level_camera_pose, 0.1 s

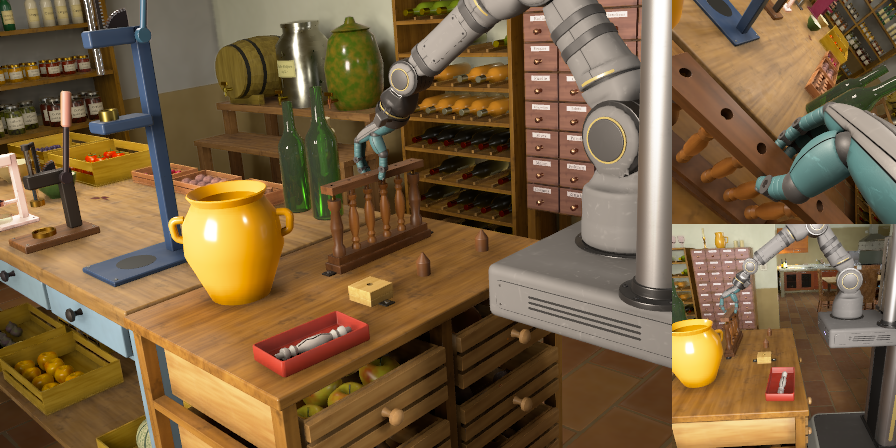R 38 341 1415, 0 100 1, -68 -1 73, 27, tips 13 15 104, 18 55 105, 3 56 105. Base. Camera 506, -3 30 95, 100 10 0
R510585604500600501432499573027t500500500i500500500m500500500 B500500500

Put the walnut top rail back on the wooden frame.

R510588604500600502432499573013t501514497i500490497m500494498
